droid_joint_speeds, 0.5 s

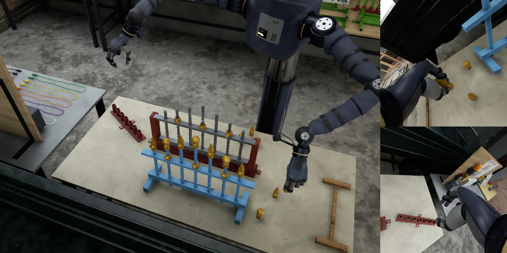R joints 110 55 -113 79 -107 62 -125, 661 -421 424, 0 0 -100, 90 -43 0, 40, tips 15 19 124, 24 74 125, 6 74 125, -10 41 66, -22 40 59. L joints 61 68 -97 97 23 -47 92, 532 428 145, 6 3 -100, -90 -43 -6, 9, tips 15 -34 124, 23 -57 125, 6 -59 126, -10 -43 56, -22 -41 51. Torso joints 851. Base. Camera 1342 652 1252, -51 -48 -71, -68 73 -1

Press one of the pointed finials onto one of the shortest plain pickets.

[0.00, 0.00, 0.00, 0.00, 0.00, 0.00, 0.00, 0.58, 0.000, 0.000, 0.000, 0.000, 0.000, 0.000, 0.000, 0.000, 0.000, 0.000, 0.000, 0.000, 0.000, 0.000, 0.000, 0.16, -0.05, 0.16, 0.56, 0.14, -0.58, -0.07, 1.00, 0.000, 0.000, 0.000, 0.000, 0.000, 0.000, 0.000, 0.000, 0.000, 0.000, 0.000, 0.000, 0.000, 0.000, 0.000, 0.000, 0.000, 0.000, 0.000]
